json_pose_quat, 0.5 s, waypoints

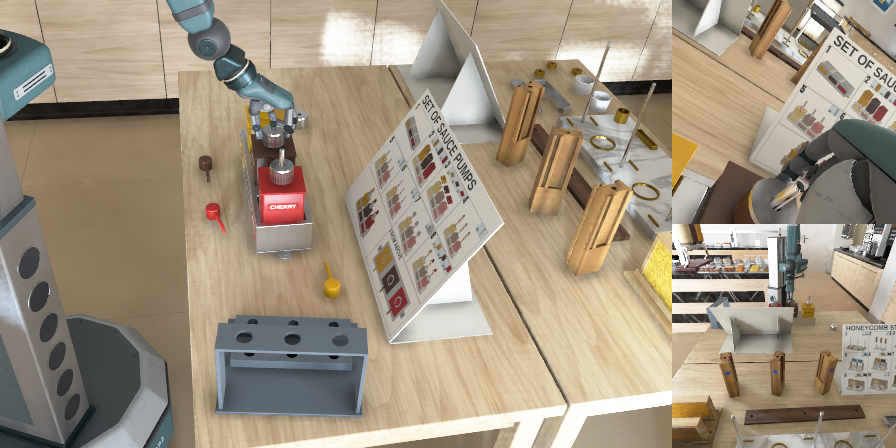R 243 -496 971, 8 2 -100, 21 -98 0, 24, tips 9 19 125, 19 72 125, 6 45 70. Base. Camera -873 -885 1723, 75 16 -64, 27 -96 7
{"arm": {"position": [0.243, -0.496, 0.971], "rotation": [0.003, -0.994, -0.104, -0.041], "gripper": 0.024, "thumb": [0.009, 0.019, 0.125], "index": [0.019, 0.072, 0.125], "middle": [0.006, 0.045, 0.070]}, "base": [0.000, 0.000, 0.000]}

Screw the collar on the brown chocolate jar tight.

{"arm": {"position": [0.243, -0.496, 0.972], "rotation": [0.004, -0.994, -0.103, -0.041], "gripper": 0.032, "thumb": [0.011, 0.015, 0.125], "index": [0.018, 0.078, 0.125]}, "base": [0.000, 0.000, 0.001]}
